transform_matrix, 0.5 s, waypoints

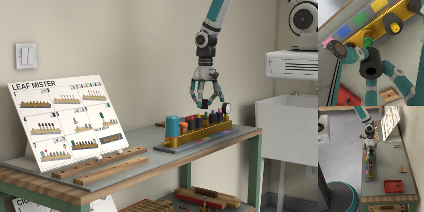R 476 -125 159, 0 0 -100, 98 -18 0, 25, tips 0 -20 145, 95 -31 142, 13 16 146, -12 18 145, -95 -31 142. Camera -163 1670 441, 42 -89 -16, -90 -43 1
matrix: 0.180 0.984 0.003 0.476 0.984 -0.180 -0.001 -0.125 0.000 0.003 -1.000 0.159; gripper: 0.025; thumb: 0.000 -0.020 0.145; index: 0.095 -0.031 0.142; middle: 0.013 0.016 0.146; ring: -0.012 0.018 0.145; little: -0.095 -0.031 0.142

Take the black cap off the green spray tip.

matrix: 0.180 0.984 -0.001 0.550 0.984 -0.180 -0.001 -0.140 -0.001 0.000 -1.000 0.113; gripper: 0.010; thumb: 0.000 0.007 0.127; index: 0.090 -0.029 0.145; middle: -0.005 -0.005 0.129; ring: 0.003 -0.003 0.129; little: -0.089 -0.029 0.145
